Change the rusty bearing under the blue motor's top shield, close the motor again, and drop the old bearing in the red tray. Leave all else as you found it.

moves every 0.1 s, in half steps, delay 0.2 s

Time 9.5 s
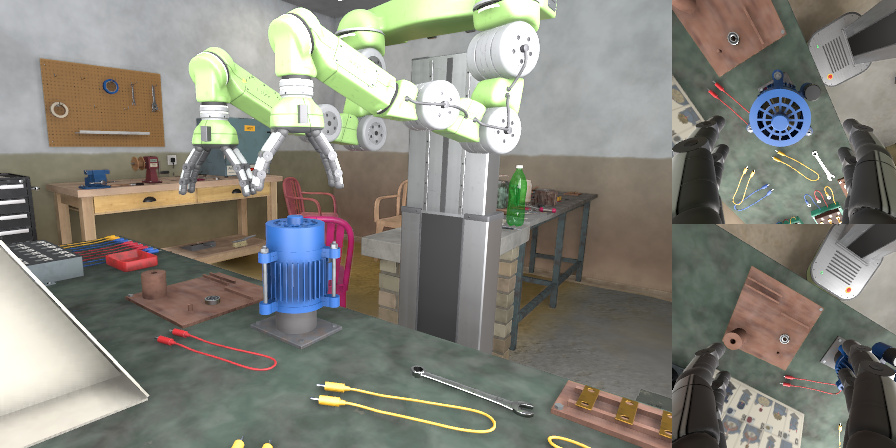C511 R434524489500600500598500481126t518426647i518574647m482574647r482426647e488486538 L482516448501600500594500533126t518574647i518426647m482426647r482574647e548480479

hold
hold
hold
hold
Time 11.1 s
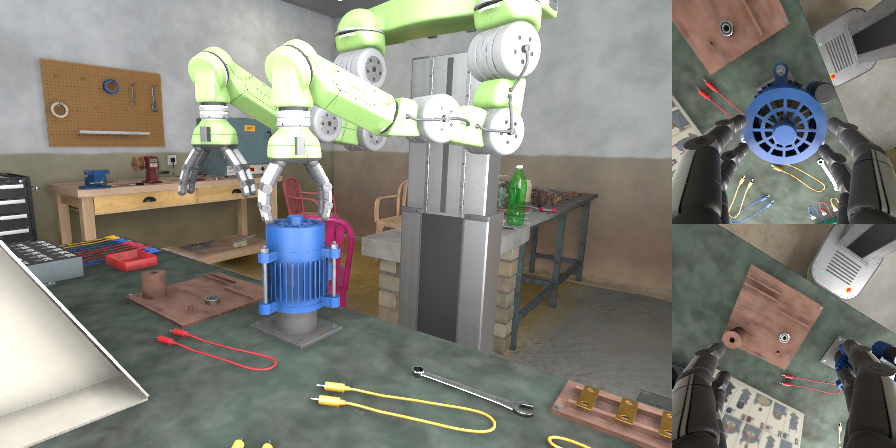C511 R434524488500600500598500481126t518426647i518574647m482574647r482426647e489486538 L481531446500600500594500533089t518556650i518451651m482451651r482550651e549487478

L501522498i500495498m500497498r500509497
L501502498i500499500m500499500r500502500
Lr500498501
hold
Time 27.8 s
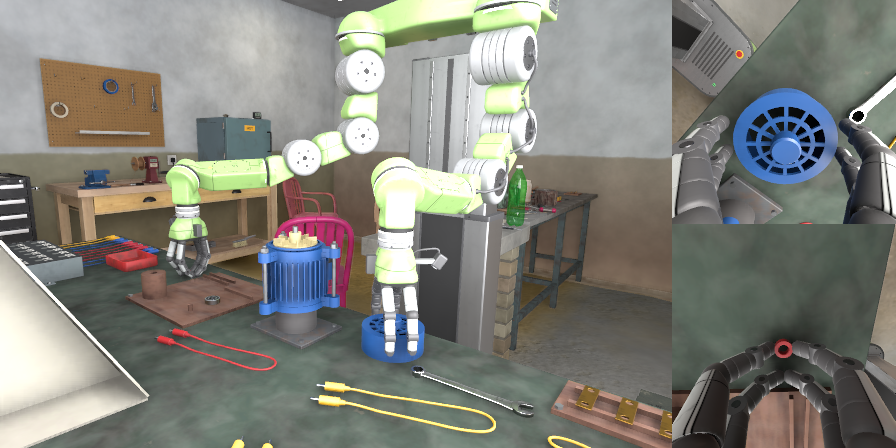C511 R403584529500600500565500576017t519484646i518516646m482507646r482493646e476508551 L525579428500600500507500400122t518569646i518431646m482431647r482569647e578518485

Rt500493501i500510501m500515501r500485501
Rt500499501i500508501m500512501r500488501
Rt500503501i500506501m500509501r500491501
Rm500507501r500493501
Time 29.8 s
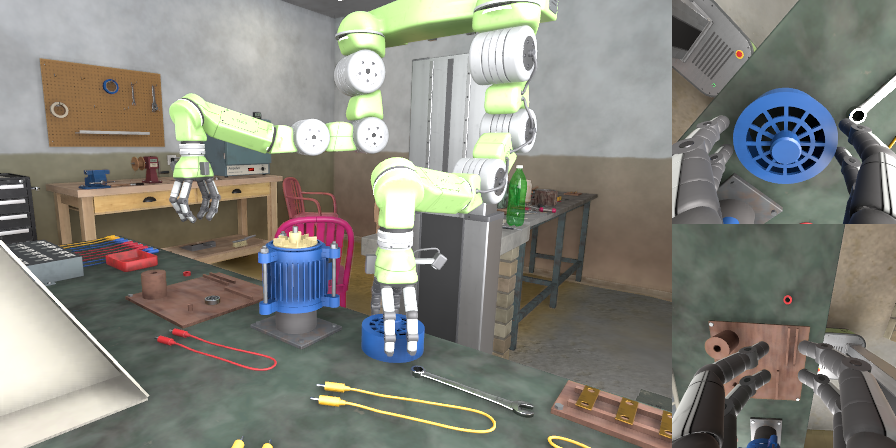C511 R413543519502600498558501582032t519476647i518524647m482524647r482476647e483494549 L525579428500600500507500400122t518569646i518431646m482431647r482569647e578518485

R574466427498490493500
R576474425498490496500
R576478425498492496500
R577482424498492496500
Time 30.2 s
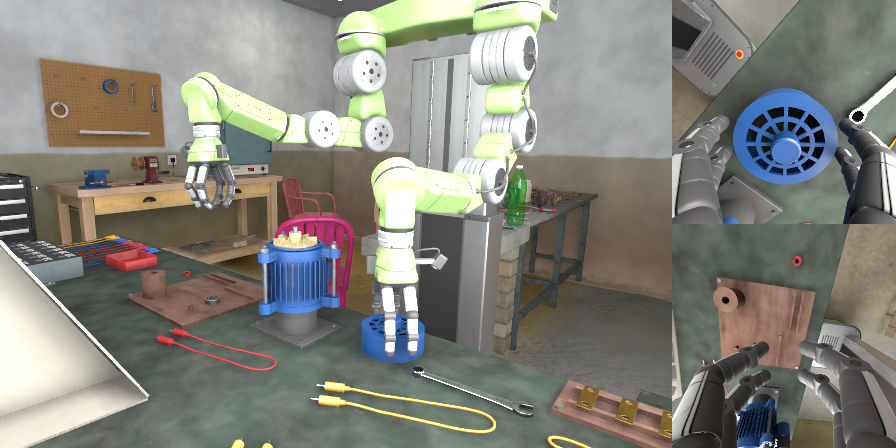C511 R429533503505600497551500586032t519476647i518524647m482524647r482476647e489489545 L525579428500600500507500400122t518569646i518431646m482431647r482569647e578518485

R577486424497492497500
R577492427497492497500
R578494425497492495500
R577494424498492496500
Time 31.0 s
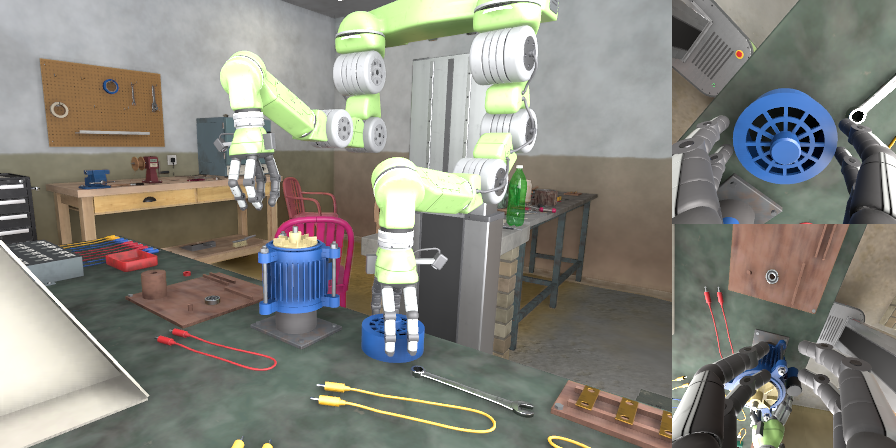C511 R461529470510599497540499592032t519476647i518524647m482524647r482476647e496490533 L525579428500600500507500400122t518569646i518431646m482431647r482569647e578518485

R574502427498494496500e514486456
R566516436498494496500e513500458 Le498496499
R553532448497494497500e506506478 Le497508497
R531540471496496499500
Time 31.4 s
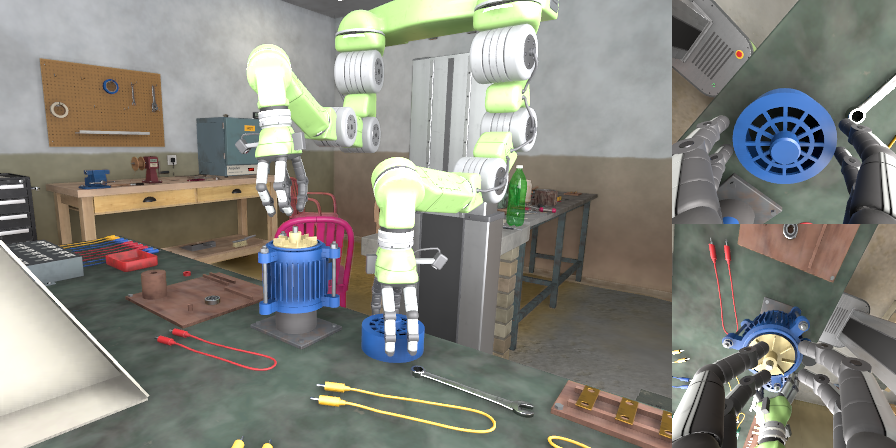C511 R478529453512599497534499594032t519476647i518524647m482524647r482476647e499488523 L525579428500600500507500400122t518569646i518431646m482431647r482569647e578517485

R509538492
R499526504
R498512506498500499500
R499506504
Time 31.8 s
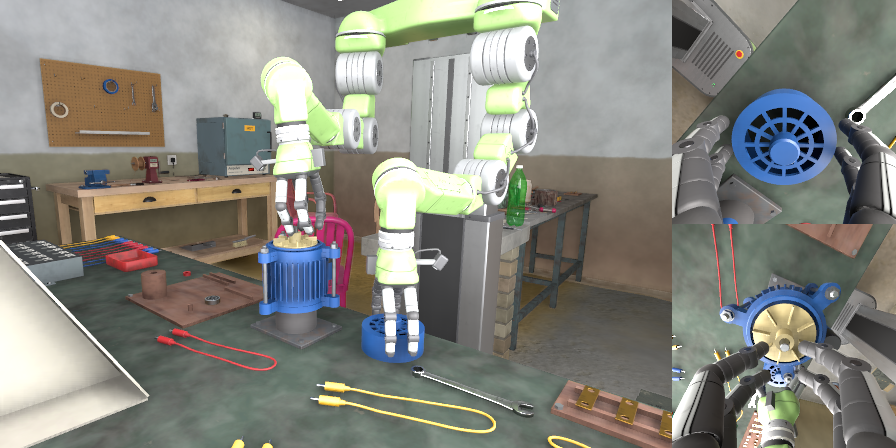C511 R486537445513599496531499595032t519476647i518524647m482524647r482476647e502491519 L525579428500600500507500400122t518569646i518431646m482431647r482569647e578518485

hold
hold
hold
hold
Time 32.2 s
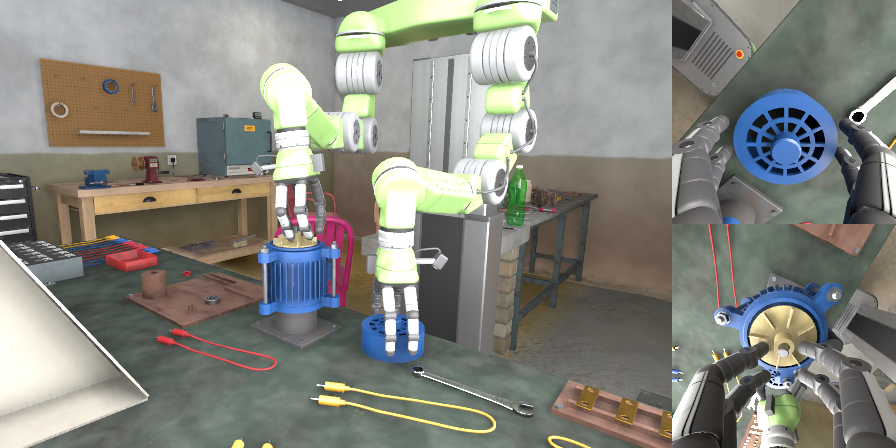C511 R485538445513599496531500595031t519476647i518523646m482524647r482476647e501492519 L525579428500600500507500400122t518569646i518431646m482431647r482569647e578518485

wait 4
R497502503500498500500i500500501
R499502504500494500500
R499502504500488500500
R500502506498484499500
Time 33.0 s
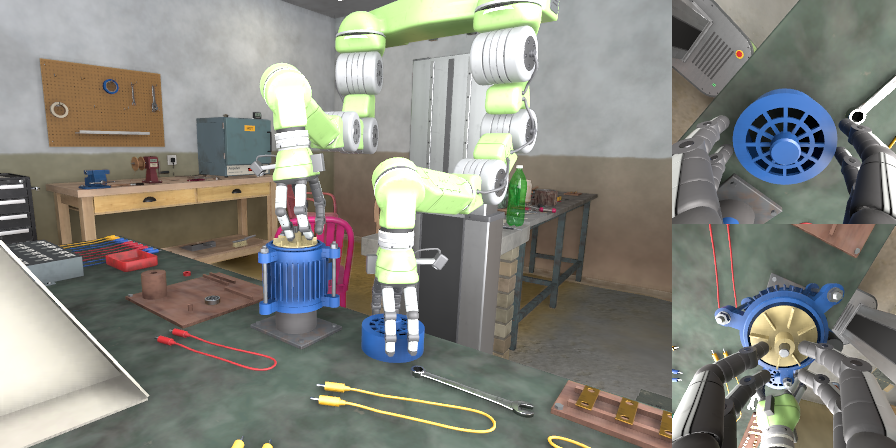C511 R485538445513599496530499595032t519476647i518524646m482524647r482476647e501492519 L525579428500600500507500400122t518569646i518431646m482431647r482569647e578518485

R499502507497484500500i500501501
R498502506499490502500
R499502504500494500500
hold
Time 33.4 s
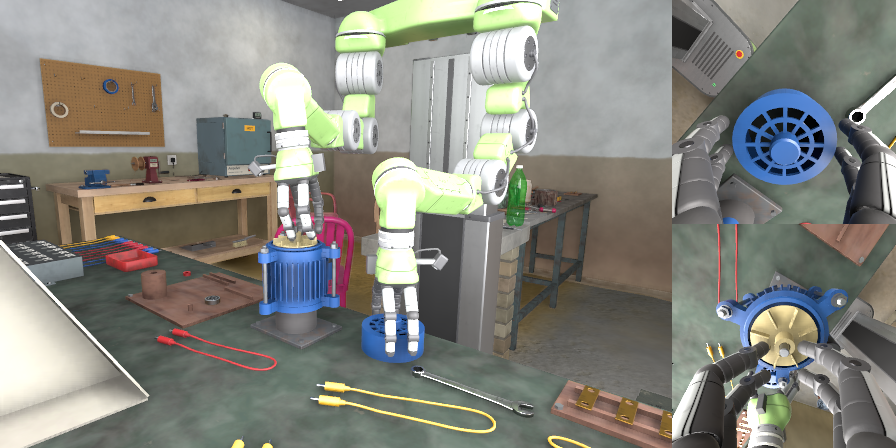C511 R486538446514599497520500598031t519476647i518523647m482524647r482476647e501491519 L525579428500600500507500400122t518569646i518431646m482431647r482569647e578518485

hold
Ri500499499
hold
hold
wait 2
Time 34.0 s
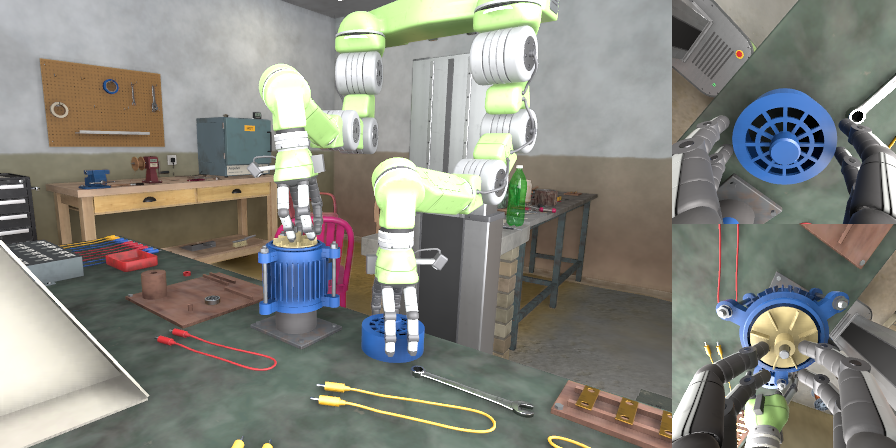C511 R485538446514599497519500598031t519476647i518523647m482524647r482476647e501491520 L525579428500600500507500400122t518569646i518431646m482431647r482569647e578518485

hold
hold
hold
R499498504
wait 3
R500500503t500505500i500496500m500495500r500505500
R499500504
Rt500505500i500496500m500495500r500505500
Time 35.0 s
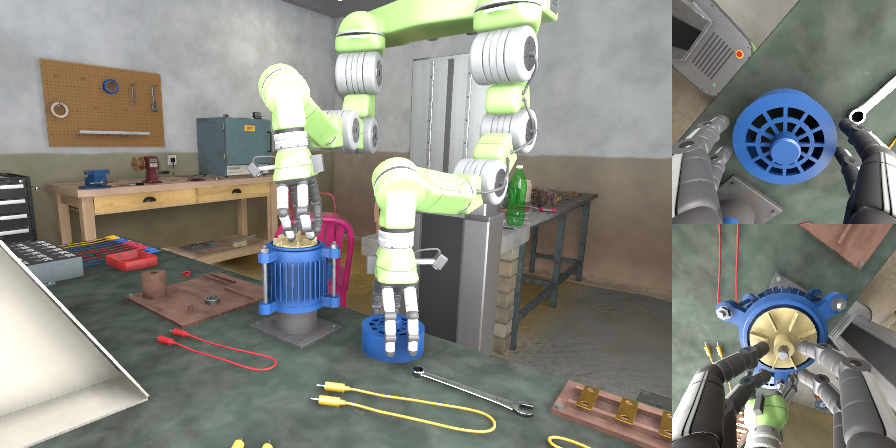C511 R485538446514599497519500598031t519476647i518523646m482524647r482476647e501491520 L525579428500600500507500400122t518569646i518431646m482431647r482569647e578518485

Rt500505500i500495500m500495500r500505500
Rt500505500m500495500r500505500
Rt500505500i500496500m500495500r500505500
Rt500499500i500500501m500495500r500505500
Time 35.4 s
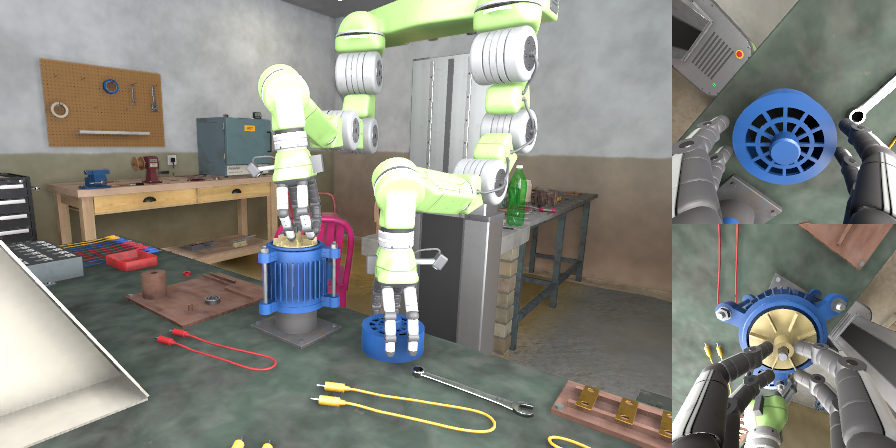C511 R485539446514599497519500598021t519482647i518519646m482519647r482481647e501491520 L525579428500600500507500400122t518569646i518431646m482431647r482569647e578518485

Ri500501500m500495500r500505500
Rt500499499m500495500r500505500
Rm500495500r500506500
R500498503m500495500r500506500
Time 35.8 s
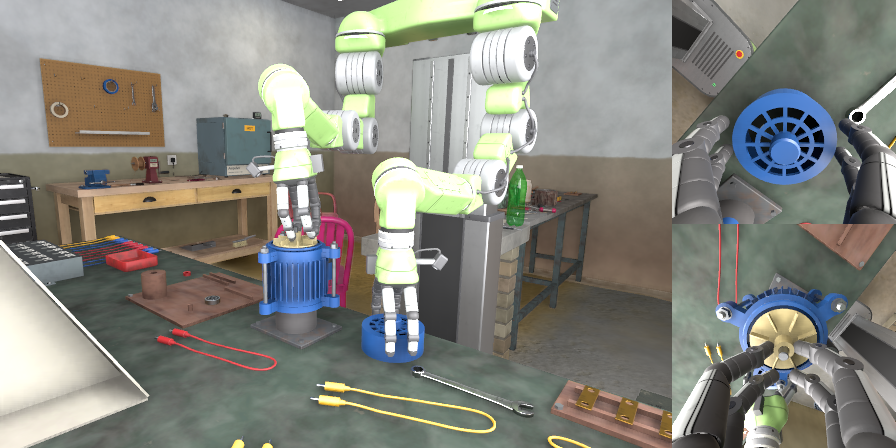C511 R485538446514599497519500598020t519482647i518518647m482513647r482487647e501491520 L525579428500600500507500400122t518569646i518431646m482431647r482569647e578518485

Ri500499500m500495500r500506500
Rt500501500i500498499m500499499r500502499
Rt500516494i500477490m500479488r500521488
Rt500529485i500460476m500463473r500537472
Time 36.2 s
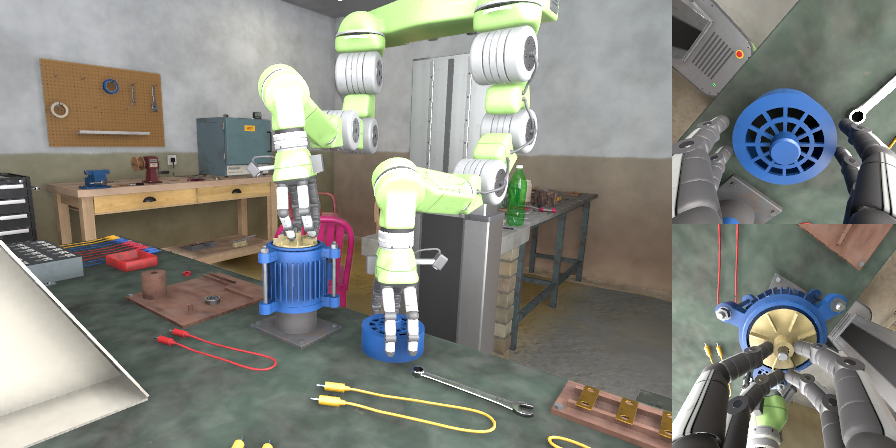C511 R485538446514599497519500598020t519482646i518518647m482508647r482493647e501491520 L525579428500600500507500400122t518569646i518431646m482431647r482569647e578518485

hold
Rt500528485i500462477m500464475r500536474
Rt500527485m500465475
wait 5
R500496503
hold
hold
R502494504
R502492504
R500486503t500529484i500460475m500463472r500537471
R500480503t500532481i500456470m500459467r500541466
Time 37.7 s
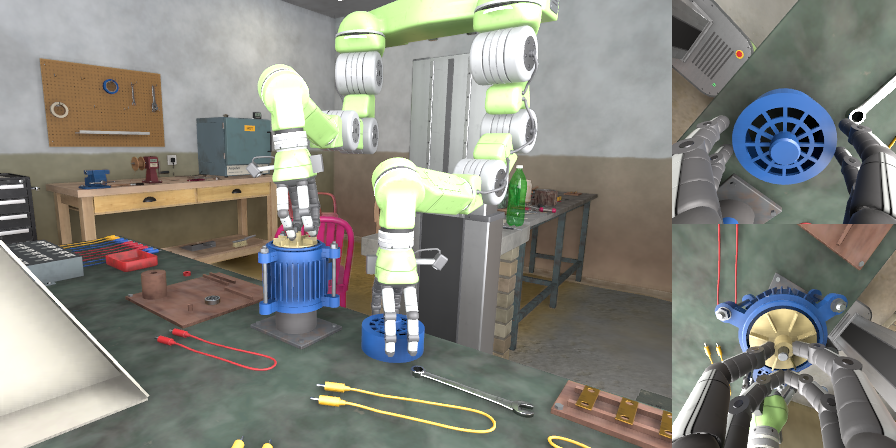C511 R485539447514599497519500598014t519485646i518515646m482505645r482496645e501491520 L525579428500600500507500400122t518569646i518431646m482431647r482569647e578518485

R500474503t500535478i500453465m500456462r500544461
R500472503t500536476i500451462m500455459r500546458
R500462503
R500456503
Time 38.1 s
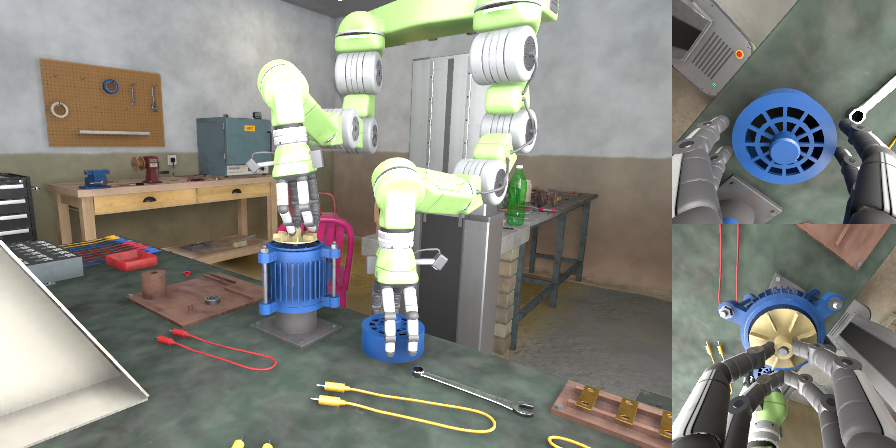C511 R485536446514599497519500598014t519485646i518515646m482505645r482496645e501490520 L525579428500600500507500400122t518569646i518431646m482431647r482569647e578518485

R500464503
R502480504
R502494504502500501500
R500502503
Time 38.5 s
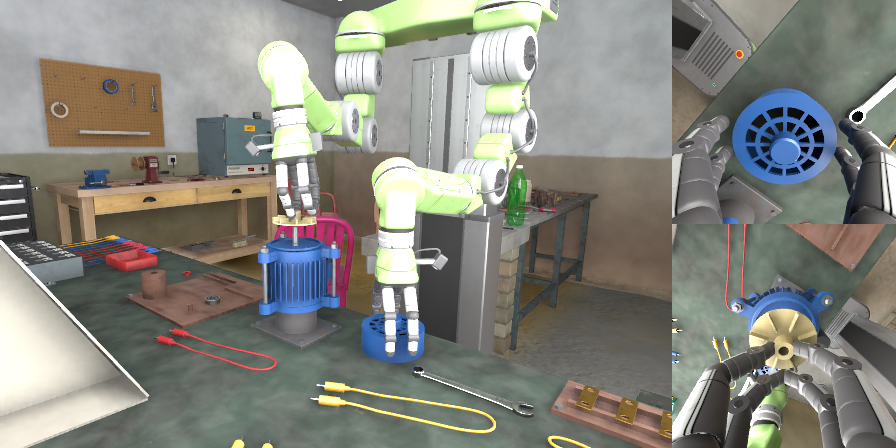C511 R485528446514599497519500598014t519486645i518515645m482505645r482496645e501485519 L525579428500600500507500400122t518569646i518431646m482431647r482569647e578518485

hold
hold
hold
hold
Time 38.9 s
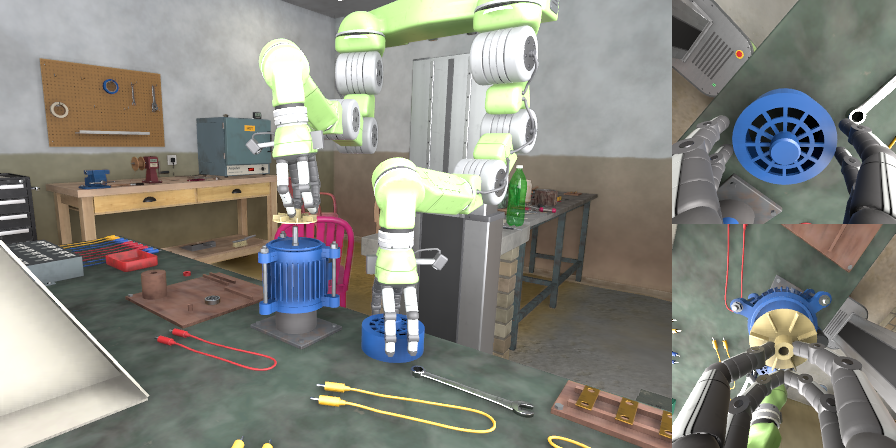C511 R485528447513599498519500598014t519486645i518515645m482505645r482496645e501485519 L525579428500600500507500400122t518569646i518431646m482431647r482569647e578518485

hold
R502500501
hold
R502500501
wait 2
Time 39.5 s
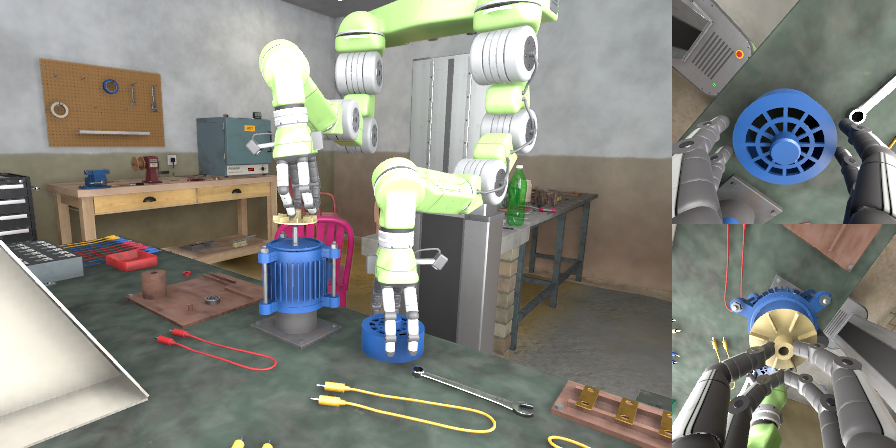C511 R485528446513599498519500598014t519486645i518515645m482505645r482496645e501485519 L525579428500600500507500400122t518569646i518431646m482431647r482569647e578518485

hold
R495496506500504500500
R487494512500510500500
R465496528498524499500
R443498544500536500500
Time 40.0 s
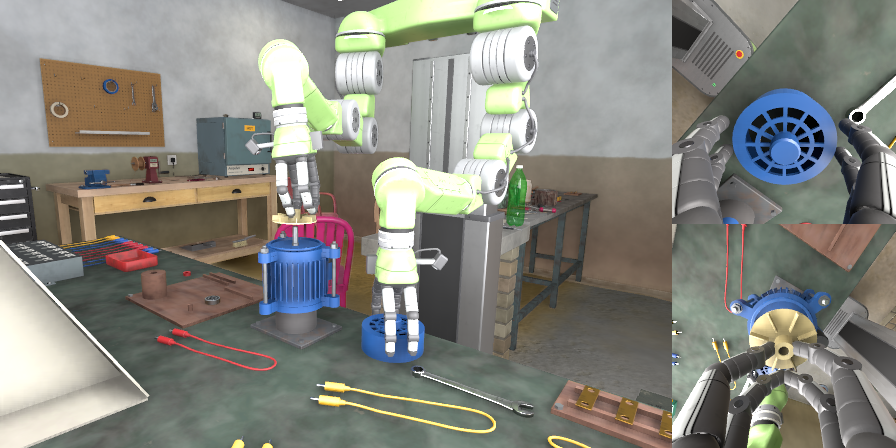C511 R484528447513599497521500598014t519486645i518515645m482505645r482496645e501485519 L525579428500600500507500400122t518569646i518431646m482431647r482569647e578518485

R426498558500546500500
R415498564500552500500
R411500566500554500500
R412500564502554501500
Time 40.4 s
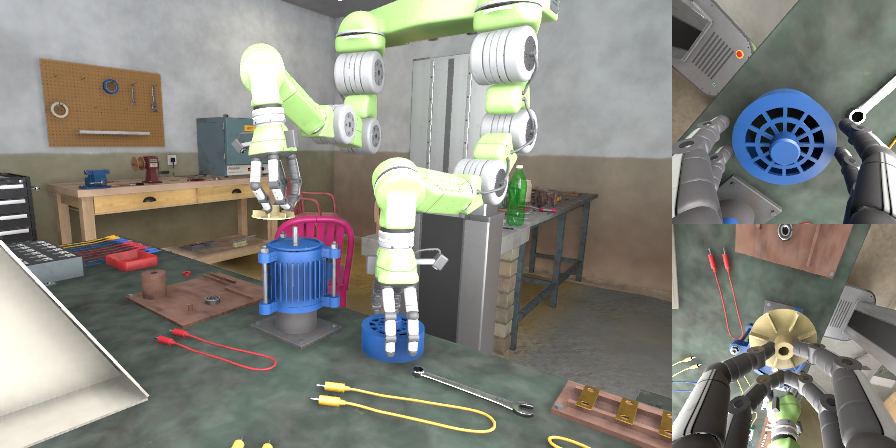C511 R471528456512599493548500588014t519486645i518515645m482505645r482496645e498487526 L525579428500600500507500400122t518569646i518431646m482431647r482569647e578518485

R412500564502556501500
R412500564502556501500
R412502564500556500500
R414504563500556500500
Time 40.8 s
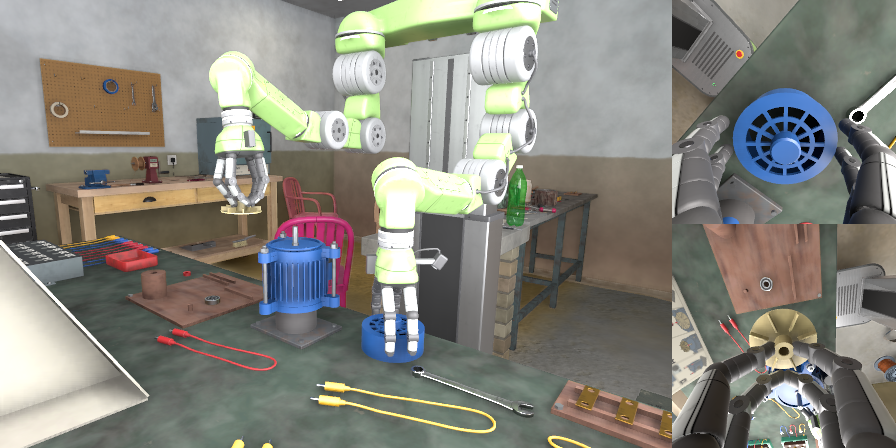C511 R451528470508599488580500560014t519486645i518515645m482505645r482496645e493491533 L525579428500600500507500400122t518569646i518431646m482431647r482569647e578518485

R414506563502558501500
R414508563502560501500
R414510563502562501500
R415514564502562501500
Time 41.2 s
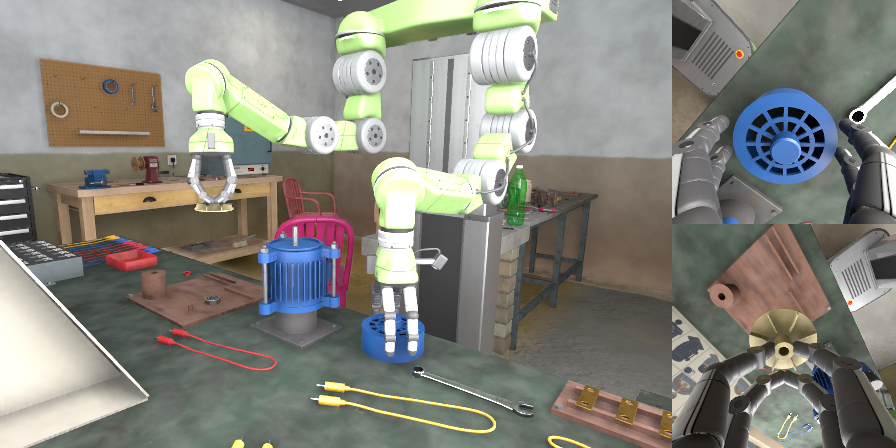C511 R431529484503599486598500521014t519486645i518515645m482505645r482496645e487494538 L525579428500600500507500400122t518569646i518431646m482431647r482569647e578518485

R416520563502564501500
R416524560502566501500
R416530560500568503500
R419538560500572503500
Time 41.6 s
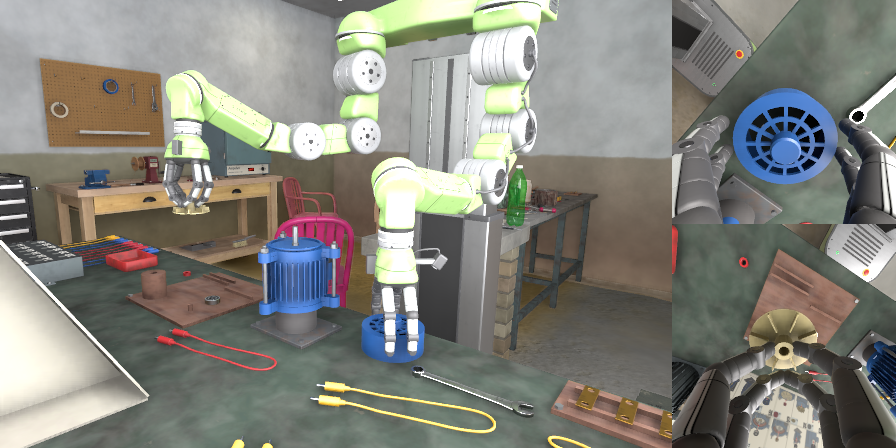C511 R412533497497599487596499473014t519486645i518515645m482505645r482496645e478498541 L525579428500600500507500400122t518569646i518431646m482431647r482569647e578518485

R425546556499574502500
R430556550499576502500
R438570544502576501500
R449582538502576501500
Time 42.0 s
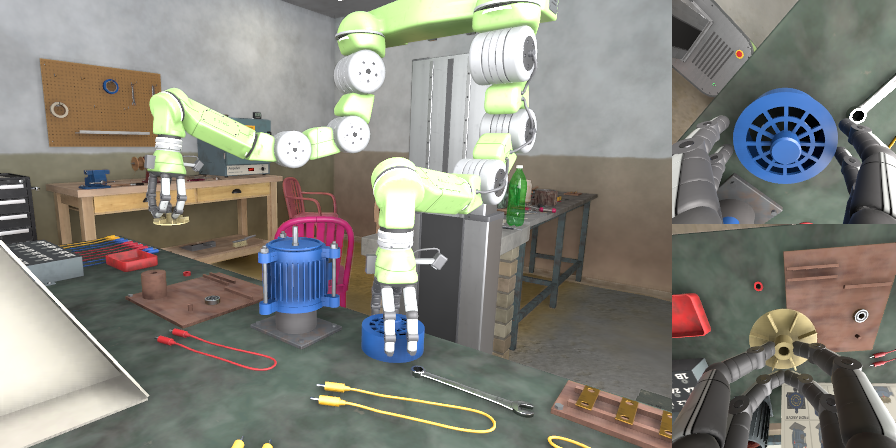C511 R394543510491599490568499427014t519486645i518515645m482505645r482496645e470503544 L525579428500600500507500400122t518569646i518431646m482431647r482569647e578518485

R465592525500572503500
R480598514500564503500
R495596506500540503500
R503586500e504510498
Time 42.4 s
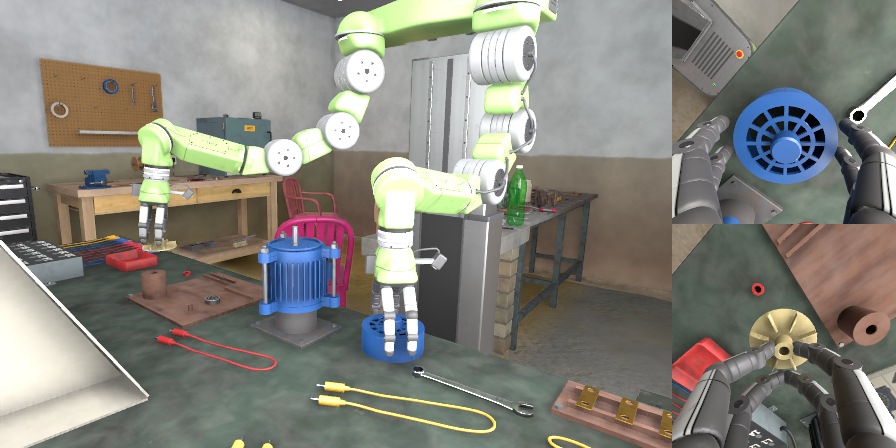C511 R384562518488599497519500402014t519486645i518515645m482505645r482496645e464508545 L525579428500600500507500400122t518569646i518431646m482431647r482569647e578518485

R505564497e503502497
R505544497e500504497
R504526498e500506497
R503512500e500502497
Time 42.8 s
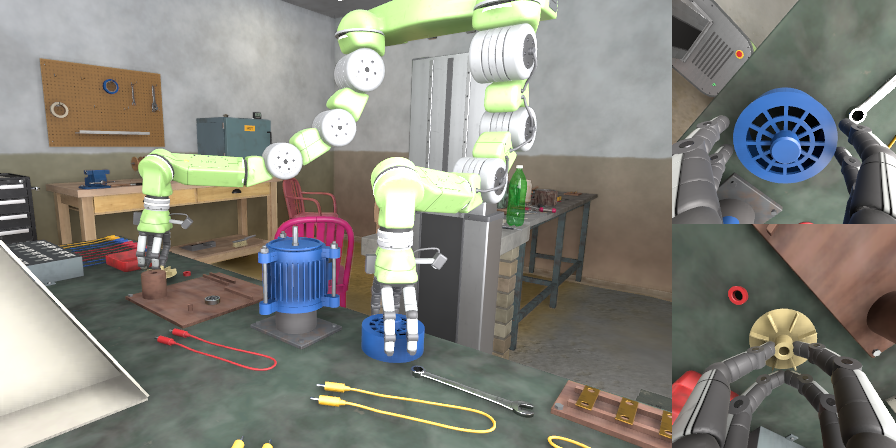C511 R383578518487599499507500400014t519486645i518515645m482505645r482496645e464510545 L525579428500600500507500400122t518569646i518431646m482431647r482569647e578517485

R503502500e498500499
Re498500499
hold
hold
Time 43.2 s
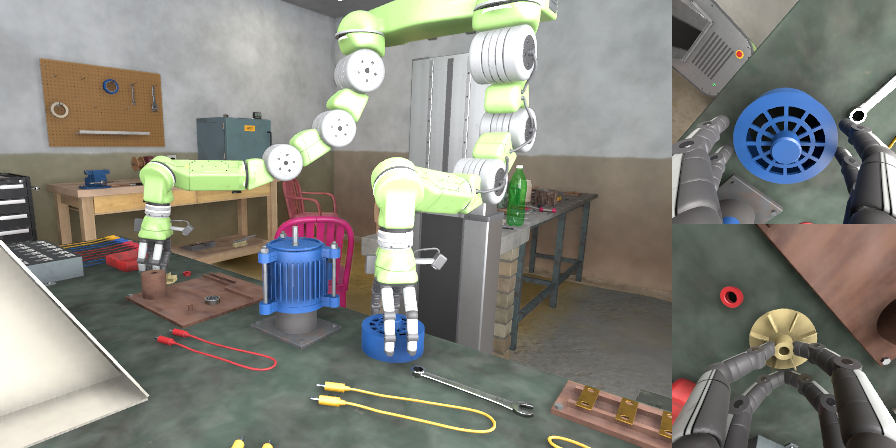C511 R383581518486599499508500400014t519486645i518515645m482505645r482496645e464511545 L525579428500600500507500400122t518569646i518431646m482431647r482569647e578518485

hold
hold
R504496498
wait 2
R503498500
hold
Rt500528484i501460474m500463472r500538471
Rt500510496i500484494m500485493r500515493
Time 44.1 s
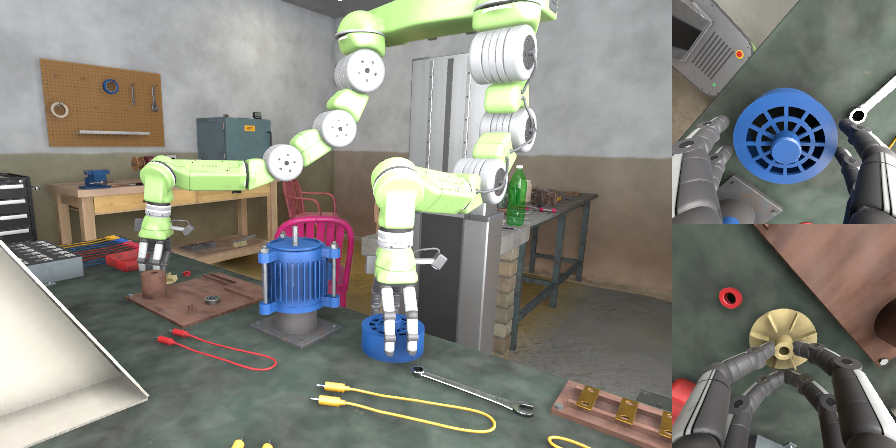C511 R383581517486599499508500400014t519486645i518515645m482505645r482496645e465511544 L525579428500600500507500400122t518569646i518431646m482431647r482569647e578518485

Rt500499500i500500501m500500501r500500501
Rt500499500i500501500m500501500r500499500
Rt500499500i500501500m500501499r500499499
Rt500499499i500502499m500501498r500499498
Rt500495500i500505500m500506500r500494500
Rt500490500i500509500m500515501r500485501
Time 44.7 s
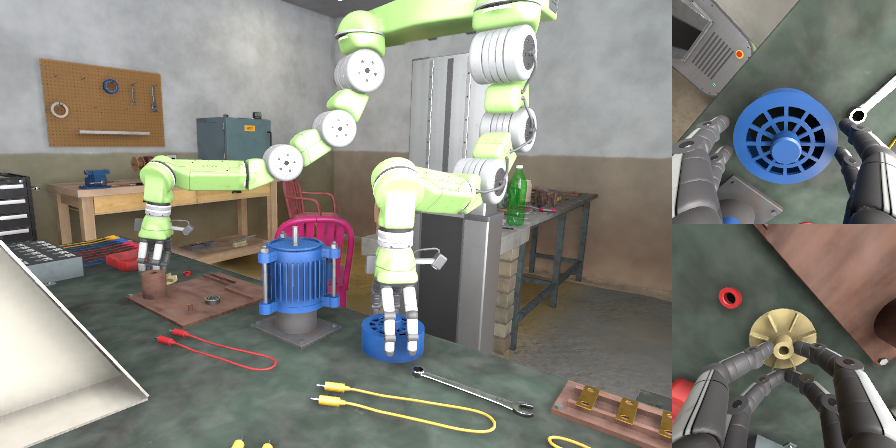C511 R383581517486599499508500400019t519483646i518517646m482507646r482493646e464511544 L525579428500600500507500400122t518569646i518431646m482431647r482569647e578518485

Rt500492501i500507500r500485501
Rt500496501i500503500m500511501
Rt500501500i500499500r500494500
Rt500503500m500503500
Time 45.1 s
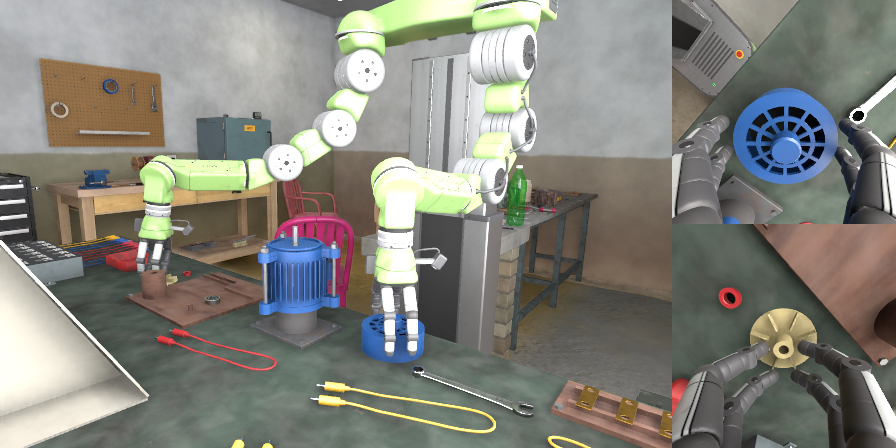C511 R383581517486599499508500400034t519474646i518524646m482518646r482482646e464511544 L525579428500600500507500400122t518569646i518431646m482431647r482569647e578518485

hold
Rm500501500
L502494501
L502488501
L503476500
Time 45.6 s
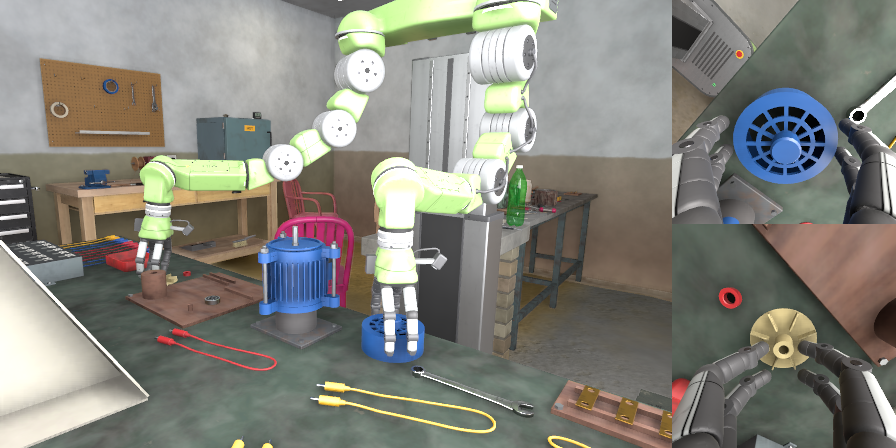C511 R383581517486599499508500400031t519476646i518524646m482524646r482476646e464511544 L525579428500600500507500400122t518569646i518431646m482431647r482569647e578518485

L503466500
L503468500
L503476503
L502486501
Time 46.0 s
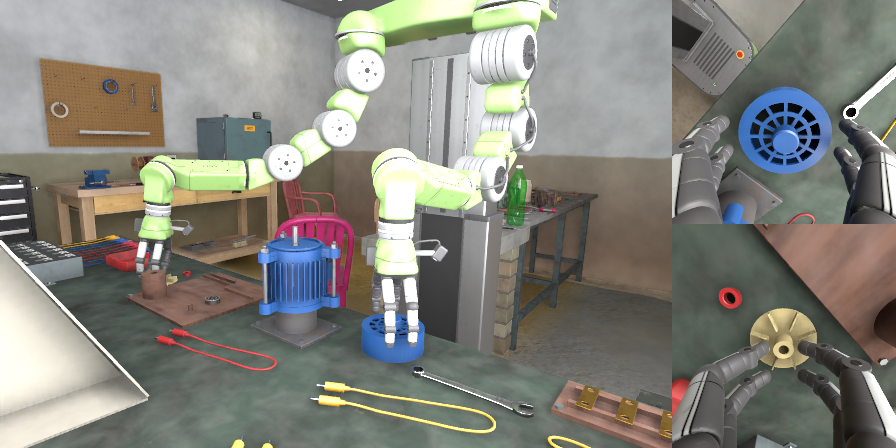C511 R383581517486599499508500400031t519477646i518523646m482524646r482476646e464511544 L525574428500600500507500400122t518569646i518431646m482431647r482569647e578516485

hold
L503498500
hold
hold
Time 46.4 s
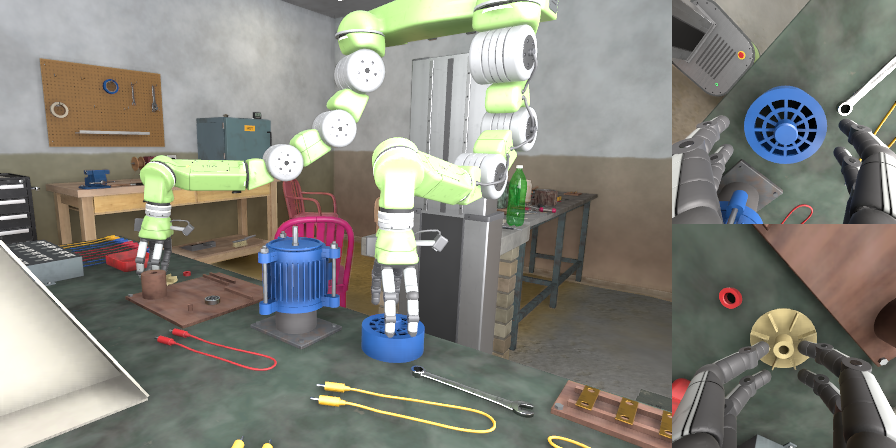C511 R383581517486599499508500400031t519477646i518523646m482524646r482476646e464511544 L525571428500600500507500400122t518569646i518431646m482431647r482569647e578515484

hold
hold
hold
L503500500
L504500498
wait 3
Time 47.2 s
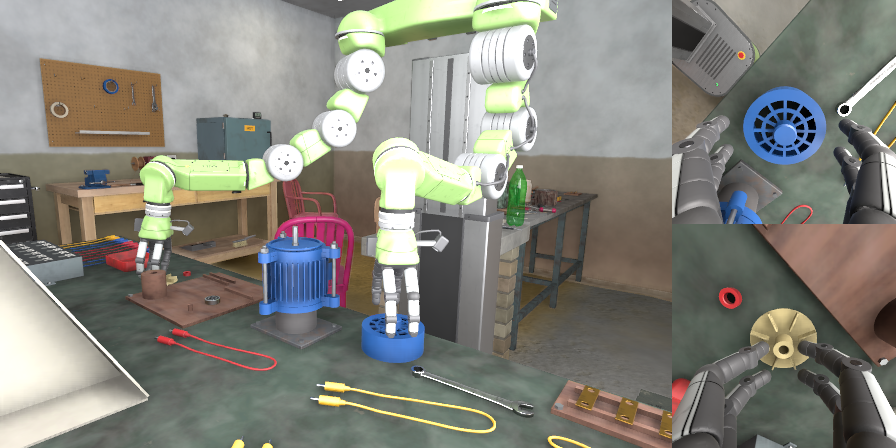C511 R383581517486599499508500400031t519477646i518523646m482524646r482476646e464511544 L525571428500600500507500400122t518569646i518431646m482431647r482569647e578515484

R502494501 L502496501
R503490500 L502492501
R503480500 L503480500
R503466500 L503464500
R504442501500502500500 L503438497500510500500
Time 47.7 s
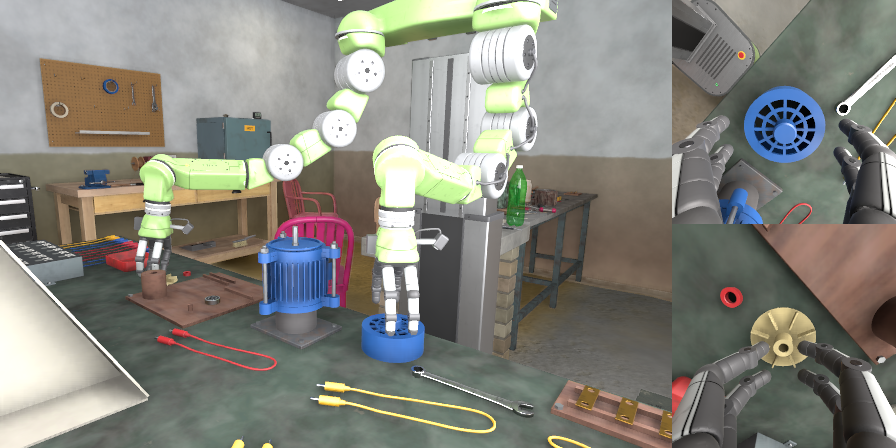C511 R383580517486599499508500400031t519477646i518523646m482524646r482476646e465511544 L525570428500600500507500400122t518569646i518431646m482431647r482569647e578515484

R504422501500506500500 L501416493502524501500
R508408497501512498500 L500404484502534501500
R516402490501520498500 L501400477500542503500
R530402481501526498500 L502402464500548503500
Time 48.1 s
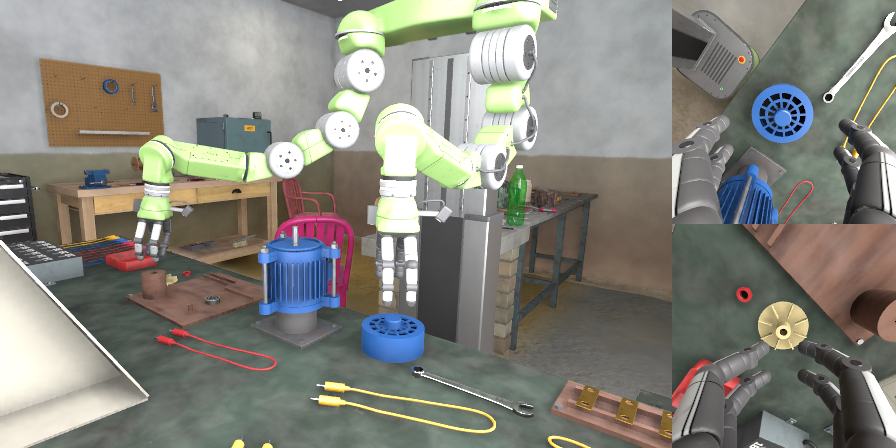C511 R384566518486599499505500400031t519477646i518523646m482524646r482476646e465510545 L525555427499600500495500400122t518569646i518431646m482431647r482569647e577510483

R544408474500528497500 L505412454502550501500
R556416469500528497500 L509430441503548503500
R567428463500528497500 L511450435502542504500
R576442455500528497500 L509472447500530503500
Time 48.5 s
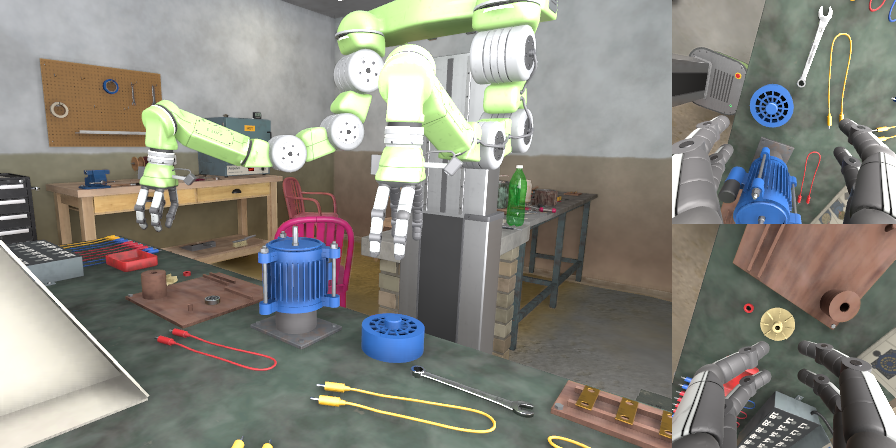C511 R390546513486599501486500401031t519477646i518523646m482524646r482476646e467505542 L525535418498600501460500408122t518569646i518431646m482431647r482569647e573499476

R582452452500528497500 L508488467499516502500
R586462450500526497500e517490486 L505496485500506500500e496490489
R589470450500524497500e514500483 Le500490497
R589478450501524498500 L502498501497500500500
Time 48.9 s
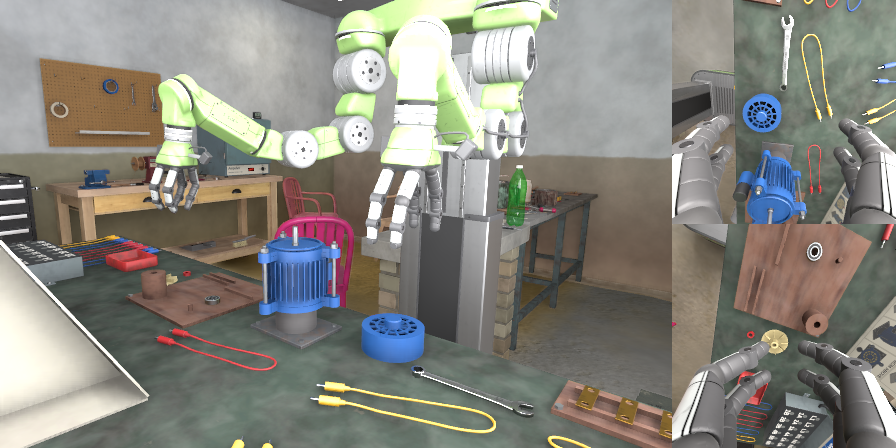C511 R406534503488599504466499406031t519477646i518523646m482524646r482476646e474503539 L526530408496600503443500418122t518569646i518431646m482431647r482569647e569494467

R590486451501524498500
R586492453500520497500
R575494457500518497500
R553498469500512497500
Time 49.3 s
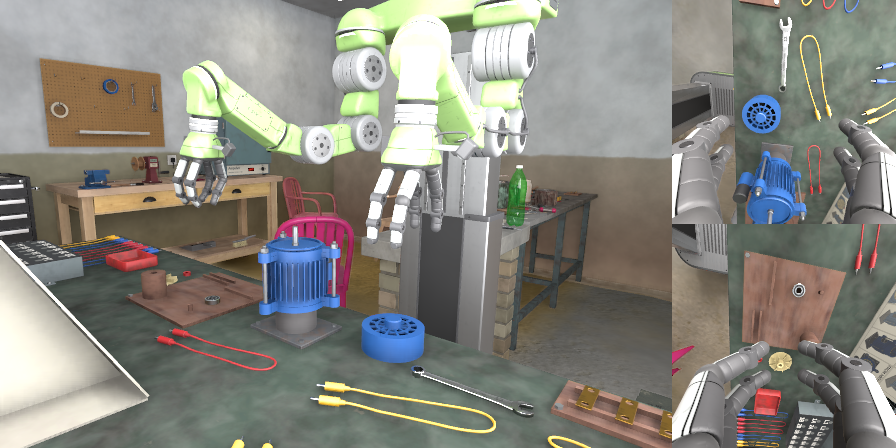C511 R425530492489599506450499413031t519477646i518523646m482524646r482476646e484500536 L526530408497600502443500418122t518569646i518431646m482431647r482569647e570493467

R533500484500508497500
R515500495
R506498500
hold
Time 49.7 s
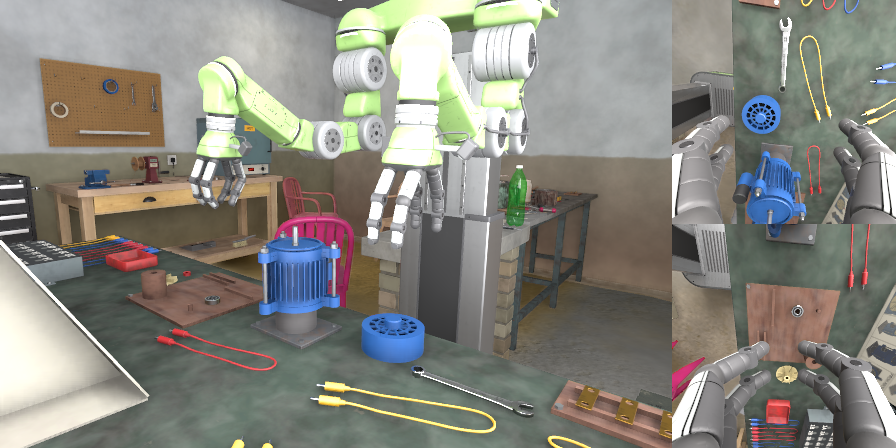C511 R435530486491599507443500418031t519477646i518523646m482524646r482476646e490497535 L526530408496600502443500418122t518569646i518431646m482431647r482569647e569493467

hold
hold
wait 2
R500500503
hold
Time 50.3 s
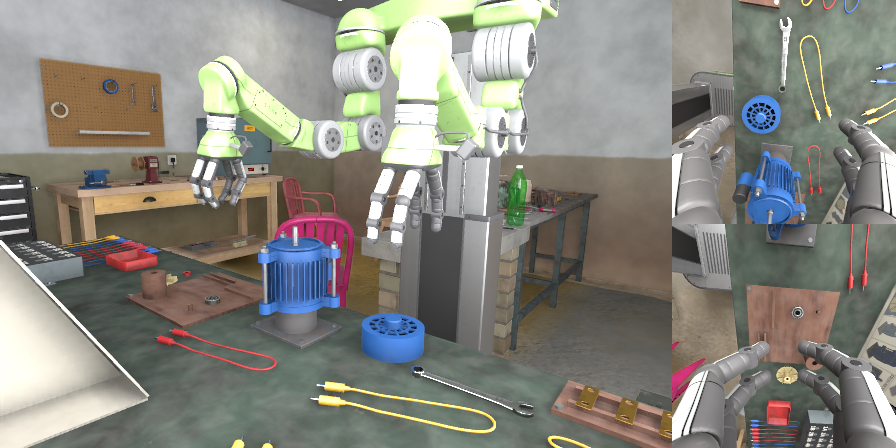C511 R436530486491599507443500418031t519477646i518523646m482524646r482476646e490496535 L526530408496600502443500418122t518569646i518431646m482431647r482569647e570493467

R500500503
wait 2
Rt500499500i500501500
Rt500492502i500508502m500507502r500493502
Rt500476505i500524505m500524505r500477505
Rt500463503i500540502m500540502r500460502
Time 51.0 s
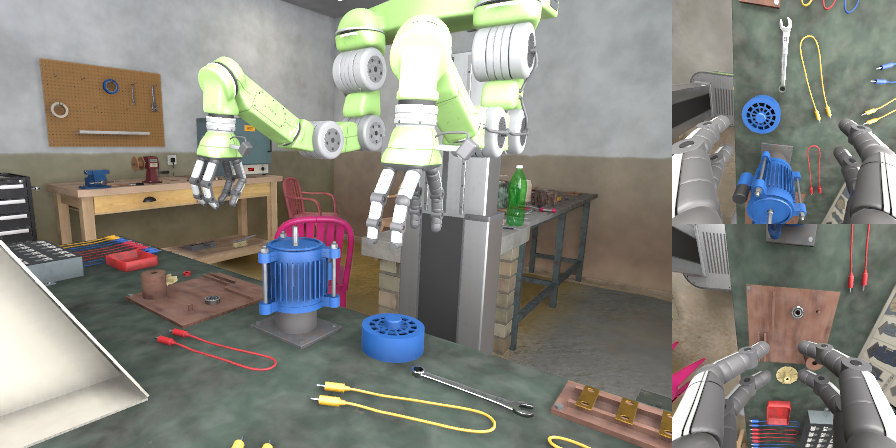C511 R435530486491599507443500418031t519476646i518523646m482524646r482476646e490497535 L526530408496600502443500418122t518569646i518431646m482431647r482569647e570493467

Rt500459498i500542498m500542498r500457498
Ri500530496m500530496
Rt500485496m500516496
hold
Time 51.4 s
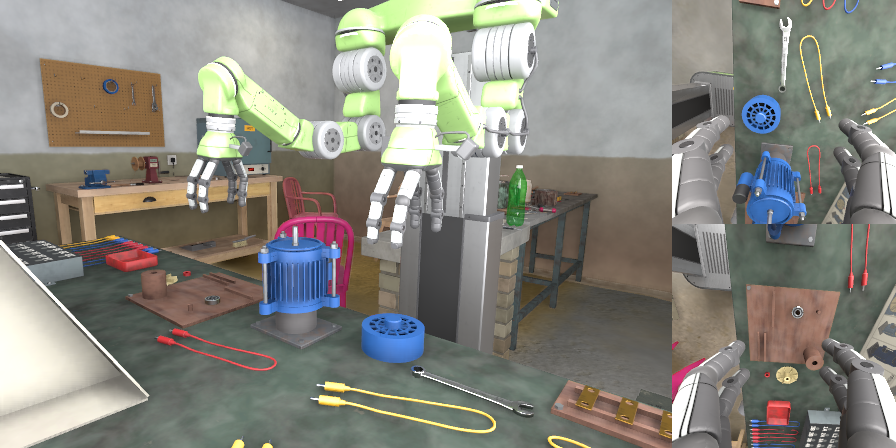C511 R435530486491599507443500418102t519441650i518559650m482558650r482442650e490497535 L526530408496600502443500418122t518569646i518431646m482431647r482569647e570493467

Rr500498499
hold
Lt500501500m500499500r500501500
Lt500502500i500498500m500498500r500502500
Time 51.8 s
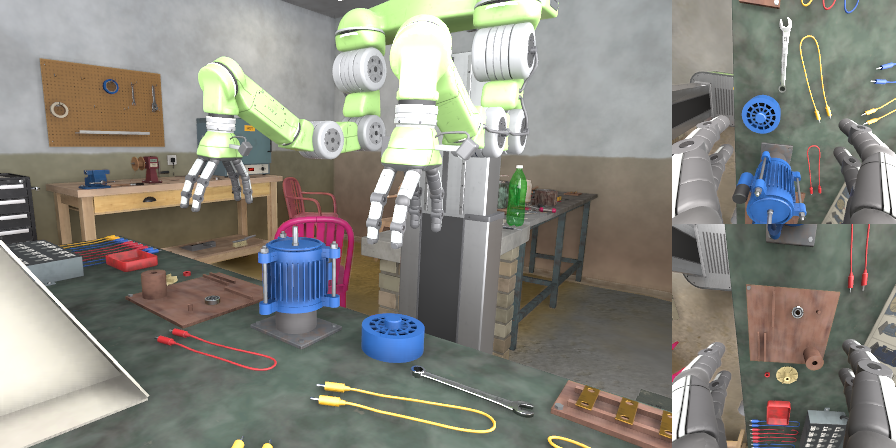C511 R435530486491599507443500418126t519426646i518574647m482574647r482427647e490497535 L526530408496600502443500418122t518569646i518431646m482431647r482569647e570493467

Lt500504500i500496500m500496500r500504500
Lt500504500i500496500m500496500r500504500
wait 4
R502498501499506502500t500504500i500498499m500497500r500502500 L500498506500502500500t500496500i500503500m500503500r500498500
R502498501499518502500t500509500i500492499m500492500r500508500 L498498509500504500500t500491500i500509500m500508500r500492500
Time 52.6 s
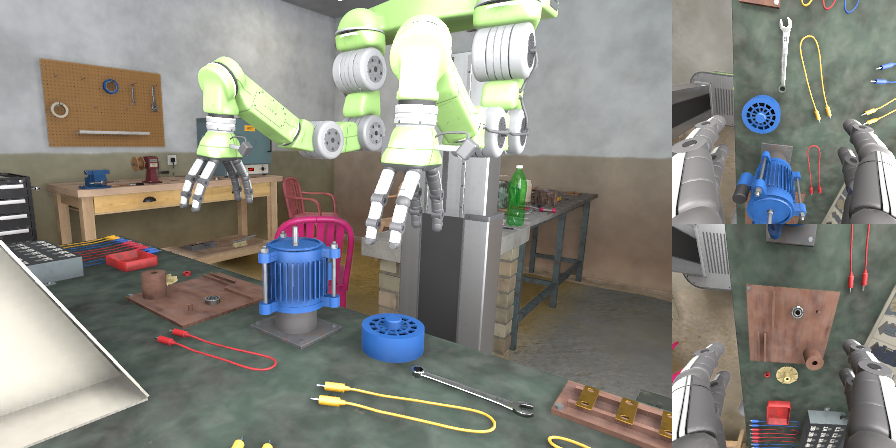C511 R435530486491599507443500418126t519426646i518574647m482574646r482426647e490497535 L526530408496600502443500418126t518574646i518426646m482426646r482574647e570493467

R500498503498538499500t500513500i500489499m500488500r500512500 L493496515502508501500t500487500i500512500m500512500r500488500
R500498503498556499500t500511500i500489500m500488500r500511500 L486496522502510501500t500489500i500512500m500512500r500489500
R500498503498566499500t500508500i500488500m500488500r500511500 L479496530500512500500t500492500i500512500m500511500r500489500
R502498501497568497500t500505500i500487500m500488500r500511500e494492495 L477496533500516500500t500495500i500512500m500511500r500489500e495492515
